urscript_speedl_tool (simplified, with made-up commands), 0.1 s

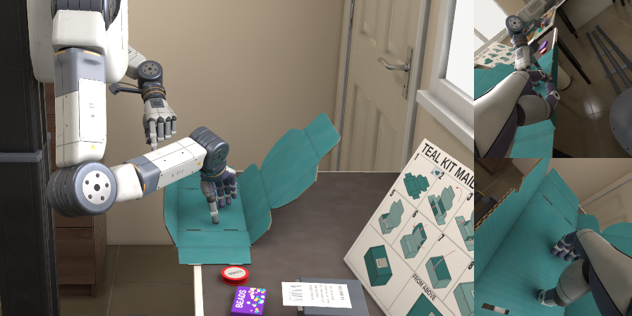R -24 702 1526, 18 98 1, 1 -2 100, 66, tips 15 5 124, 19 85 126, 4 87 125, -13 88 122, -28 90 109. L -190 644 1764, 9 95 -29, -27 30 91, 0, tips 33 -78 94, 29 -110 121, 5 -40 64, -9 -37 59, -22 -37 54. Base. Camera 720, 1 35 94, 100 -3 0

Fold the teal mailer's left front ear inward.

right: speedl(in_tool([0.000, 0.000, 0.000, 0.00, 0.00, 0.00]), a=5)
right: rq_move(82)
right: set_thumb([0.000, 0.000, 0.000])
right: set_index([0.000, 0.000, 0.000])
right: set_middle([0.000, 0.000, 0.000])
right: set_ring([0.000, 0.000, 0.000])
right: set_little([0.000, 0.000, 0.000])
left: speedl(in_tool([-0.028, 0.094, 0.123, -0.39, 0.06, 0.14]), a=5)
left: rq_move(255)
left: set_thumb([0.000, 0.000, 0.000])
left: set_index([0.000, 0.000, 0.000])
left: set_middle([0.000, 0.000, 0.000])
left: set_ring([0.000, 0.000, 0.000])
left: set_little([0.000, 0.000, 0.000])
set_base([0.000, 0.000, 0.00])
